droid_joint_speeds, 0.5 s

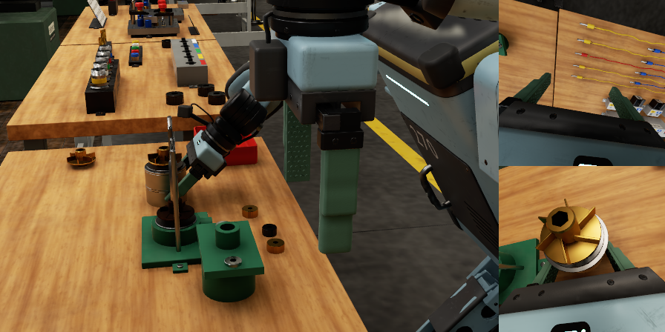R joints 105 65 -97 128 -153 63 80, 528 -278 22, 70 2 -71, 3 -100 -1, 80. L joints 19 119 30 97 121 -102 20, 420 457 327, 0 0 -100, 0 100 0, 110. Torso joints 360. Base. Camera 520 867 516, -12 -92 -37, -99 13 -1

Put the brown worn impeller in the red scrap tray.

[-0.02, 0.00, 0.00, -0.01, -0.02, -0.01, 0.01, 0.13, 0.00, 0.00, 0.00, 0.00, 0.00, 0.00, 0.00, 0.00, 0.000, 0.000, 0.000, 0.000]
